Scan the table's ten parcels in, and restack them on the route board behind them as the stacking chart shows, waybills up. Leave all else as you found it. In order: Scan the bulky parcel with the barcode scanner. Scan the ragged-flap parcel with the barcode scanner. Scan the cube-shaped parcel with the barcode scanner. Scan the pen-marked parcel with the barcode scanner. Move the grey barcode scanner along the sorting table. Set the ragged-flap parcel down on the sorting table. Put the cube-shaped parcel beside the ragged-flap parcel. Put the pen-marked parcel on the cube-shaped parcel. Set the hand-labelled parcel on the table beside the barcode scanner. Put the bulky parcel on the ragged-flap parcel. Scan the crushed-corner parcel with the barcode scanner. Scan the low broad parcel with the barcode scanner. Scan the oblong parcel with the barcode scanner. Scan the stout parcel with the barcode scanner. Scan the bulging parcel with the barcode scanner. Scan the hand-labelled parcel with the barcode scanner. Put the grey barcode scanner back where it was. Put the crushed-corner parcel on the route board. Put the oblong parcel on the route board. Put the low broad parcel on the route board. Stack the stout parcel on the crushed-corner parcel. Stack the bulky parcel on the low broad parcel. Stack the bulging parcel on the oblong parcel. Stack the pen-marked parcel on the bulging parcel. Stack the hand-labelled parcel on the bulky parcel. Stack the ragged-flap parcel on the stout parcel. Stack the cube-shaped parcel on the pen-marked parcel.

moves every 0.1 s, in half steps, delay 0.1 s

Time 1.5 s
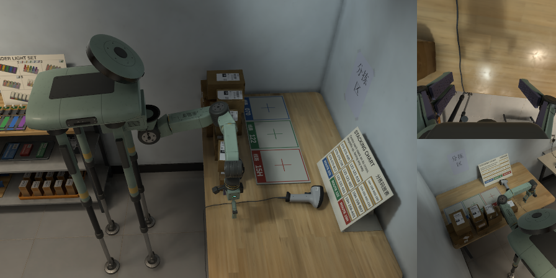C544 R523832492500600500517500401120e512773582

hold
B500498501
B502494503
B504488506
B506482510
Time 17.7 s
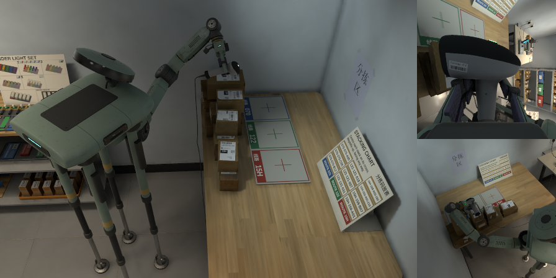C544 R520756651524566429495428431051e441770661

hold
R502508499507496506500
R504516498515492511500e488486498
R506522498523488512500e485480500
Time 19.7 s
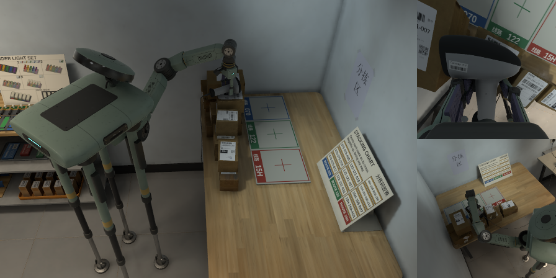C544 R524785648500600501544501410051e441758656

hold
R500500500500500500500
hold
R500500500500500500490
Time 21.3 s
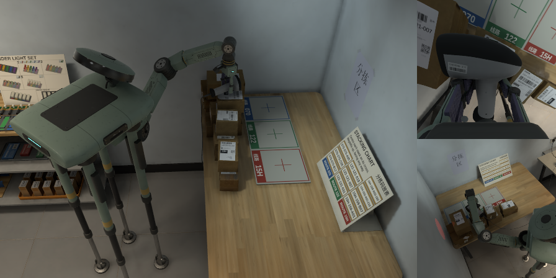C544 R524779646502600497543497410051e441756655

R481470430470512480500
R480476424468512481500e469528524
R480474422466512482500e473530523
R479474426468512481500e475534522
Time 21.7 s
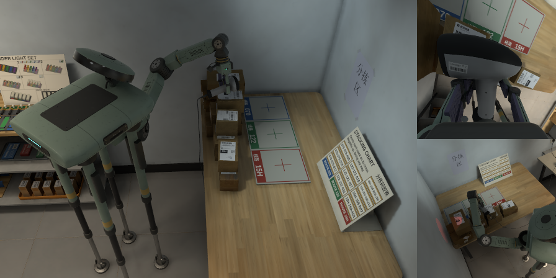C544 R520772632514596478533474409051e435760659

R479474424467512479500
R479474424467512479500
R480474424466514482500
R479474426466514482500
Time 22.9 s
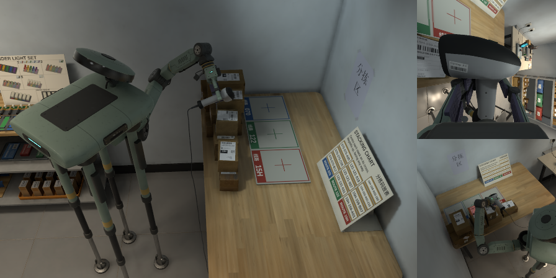C544 R510761598531566432502428431051e430781667

R538488517e528486490
R547486519500504500500e531480487
R548484521
R544484521
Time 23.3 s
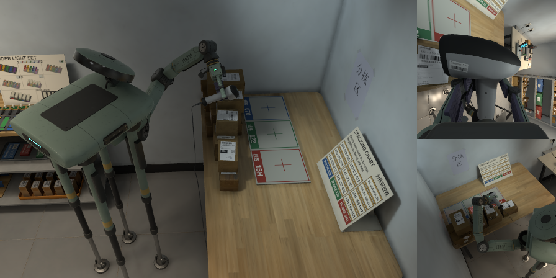C544 R518758601529566431500427431052e437777664

R540486518500502500500
R524492509
hold
hold
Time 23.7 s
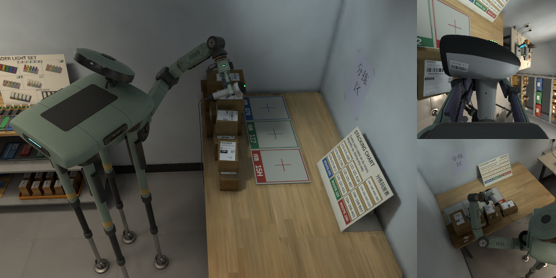C544 R525756604528566430500427431052e441775662

hold
R497510503508496503500
R496522506515494509500
R493532509523490514500
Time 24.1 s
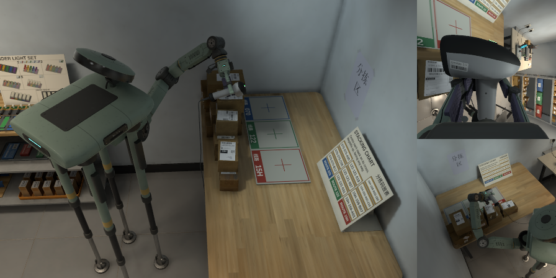C544 R524757604528568432501429430052e440774662

R492540512527488517500
R490542513529488518500
R490544513529488518500
R489542511529488518500
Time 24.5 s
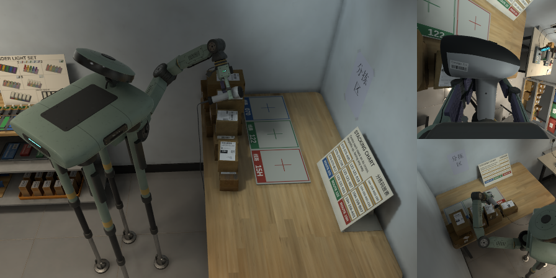C544 R523765607524582448515444418051e438768661

R488542514530488520500
R490542513530488520500
R489542511530488520500
R490542513529488518500
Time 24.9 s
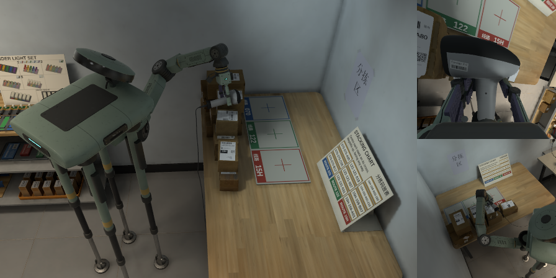C544 R521775609516594470529467410051e438761658

R489542511531488517500e507462480
R491540510529488516500
R491536510524490516500
R494538507515494511500
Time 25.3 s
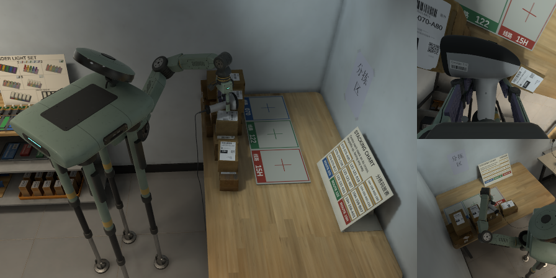C544 R519784612505600493541491409051e440754654

R497540503506498504500
R498538501
R500532500500500500510
R500520500500500500504
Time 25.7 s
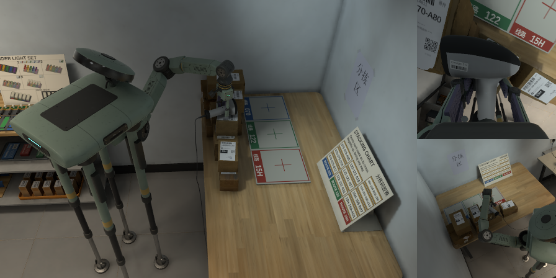C544 R518794613500600500544500410052e441756655

hold
hold
R500500500500500500490
hold
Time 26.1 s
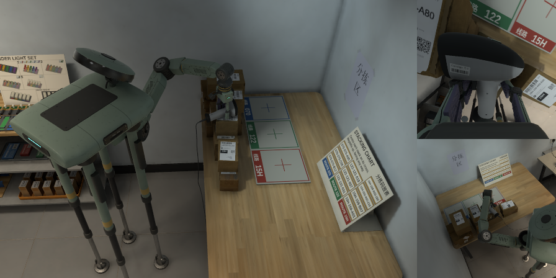C544 R518795613500600500544500410056e441756655

hold
hold
hold
R500500500500500500493
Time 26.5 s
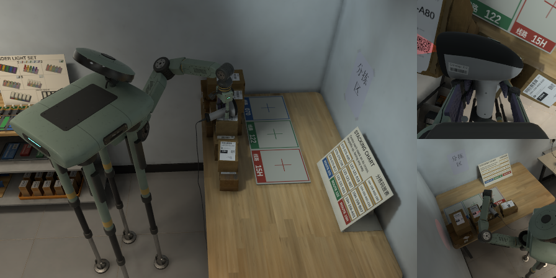C544 R518795613500600500544500410051e441756655

hold
R500500500500500500504
hold
hold
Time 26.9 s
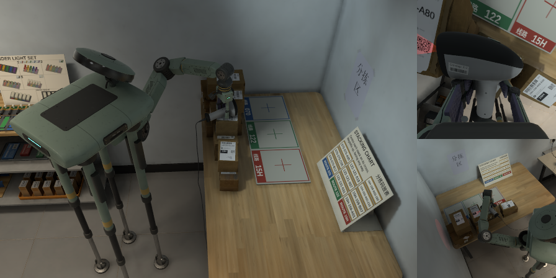C544 R518795613500600500544500410051e441756655

hold
hold
R500476500
R500452496498500501500
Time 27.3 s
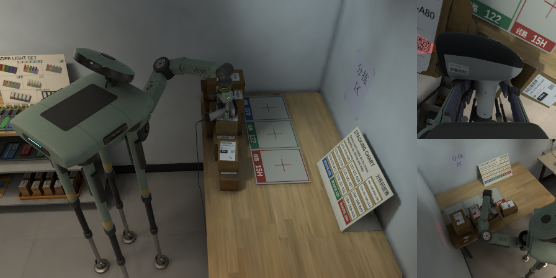C544 R518795613500600500544500410051e441756655

R496442480492504501500
R491444465485506500500
R486452447476510499500
R482462434469512498500
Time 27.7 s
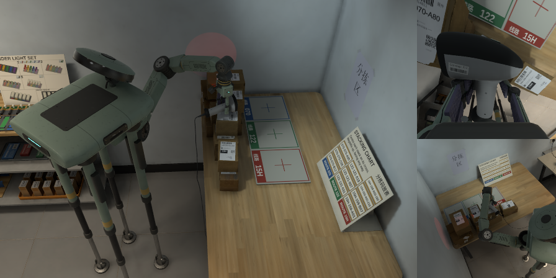C544 R517784609500600494542495409051e442753653

R483466425467514499500e507516506
R482468423465514500500e511518504
R481468425465514500500
R480468424465514500500
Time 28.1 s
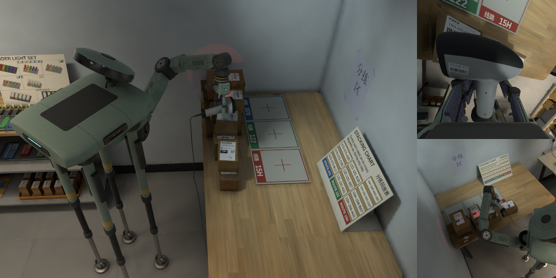C544 R513776592499595468532470410051e444758654

R481466425465514500500
R482466427465514500500
R482468427464514498500
R483470429467512499500e522528499
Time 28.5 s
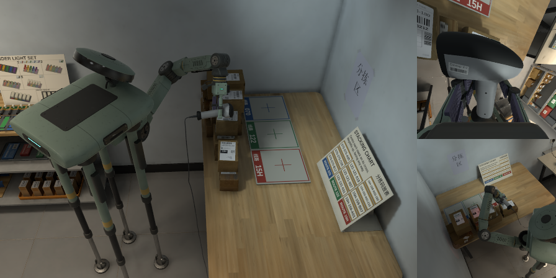C544 R509769578496586448523451416051e448763655

R486474443473510498500
R490482461480508500500
R493490479489504500500
hold
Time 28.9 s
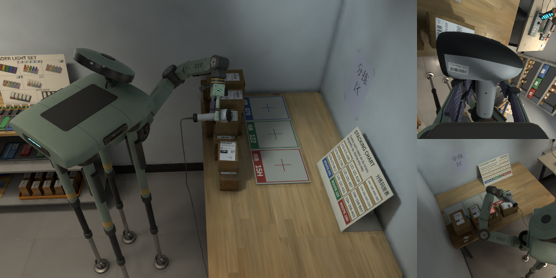C544 R506764565492574433517435426051e452768654

hold
hold
hold
hold
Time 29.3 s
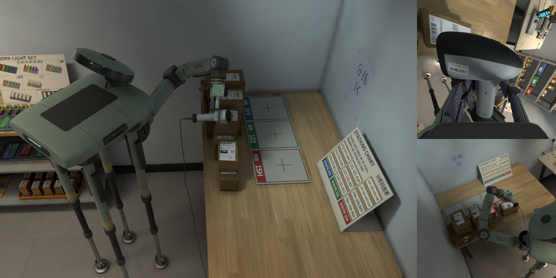C544 R505764564492573432516434427051e452768654

hold
R503500501
hold
R500500500
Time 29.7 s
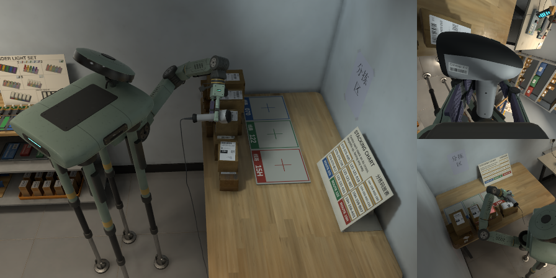C544 R506764565492573432516434427051e452768654

hold
hold
R514498503
R535494505
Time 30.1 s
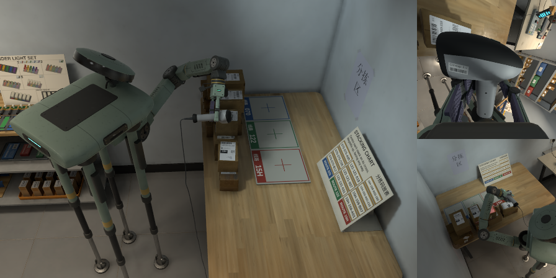C544 R506764565492573432516434427051e453768654

R545492504
R550492505
R545492504
R541492504
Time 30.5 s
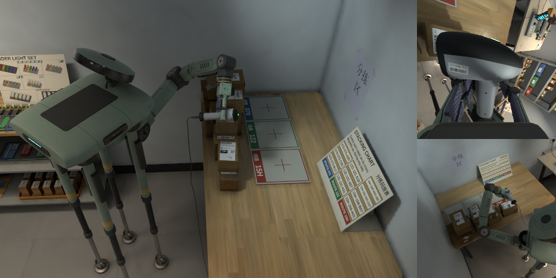C544 R514763566491573432516434427051e458767650

R528494503
hold
hold
hold
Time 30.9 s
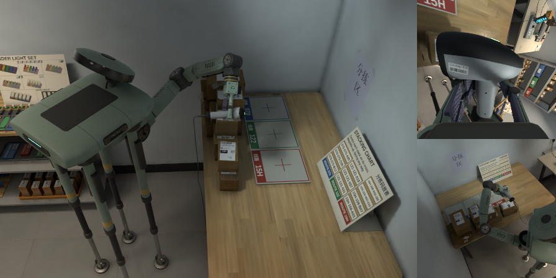C544 R520762566491573432516434427051e461766647

hold
R501516497507498501500
R499534494518494501500e490478498
R499548492527488502500
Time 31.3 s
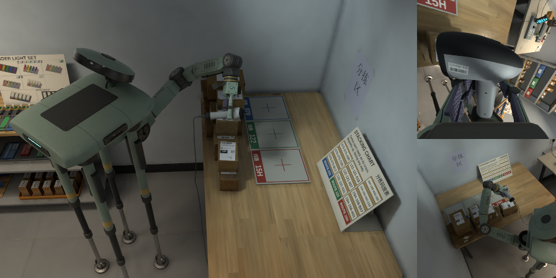C544 R520763566492574434517435426051e461766647

R496556491533486501500
R496560491535486500500e499474487
R496564491538486501500e511488485
R498562490536486502500e516486480
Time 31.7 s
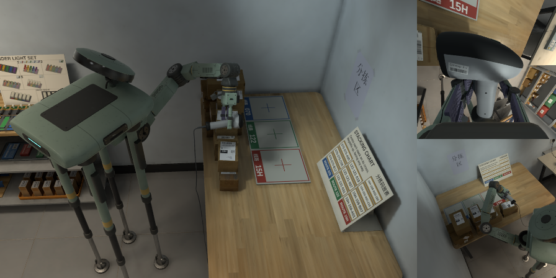C544 R520775564497588452525454415051e459760646

R498562490538486501500e520488476
R496562491538486501500e528494473
R496562491535486500500e526490469
R496558491533486501500e530500470
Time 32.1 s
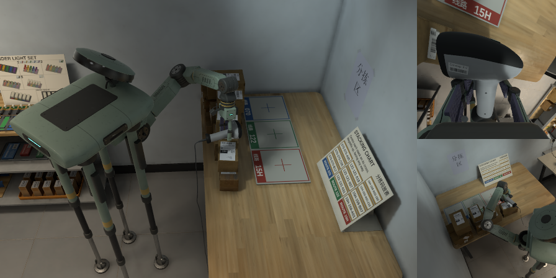C544 R519789562500598478535479409051e464758641

R496554491530488500500e534506468
R499550494520492500500
R499546498509496501500
R498540501
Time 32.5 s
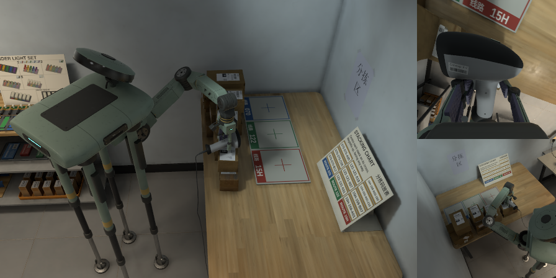C544 R519803560500600500544499410051e470759635

R500536500500500500510
R500522500500500500505
R500506500
hold
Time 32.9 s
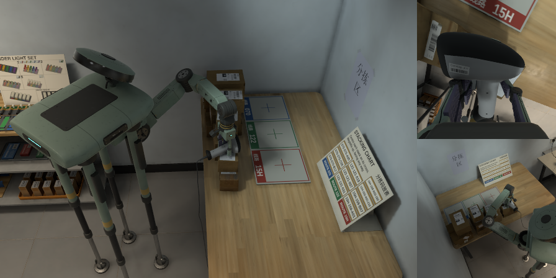C544 R519809560500600500544500410056e471761636

R500500500500500500490
hold
R500500500
hold
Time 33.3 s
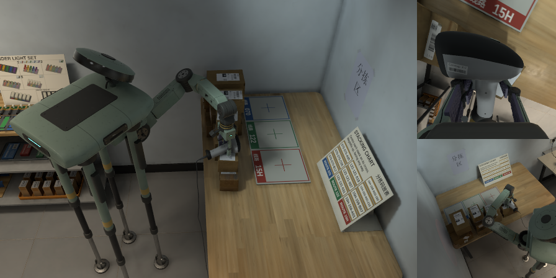C544 R519809560500600500544500410051e470761636

hold
R500500500500500500492
hold
hold
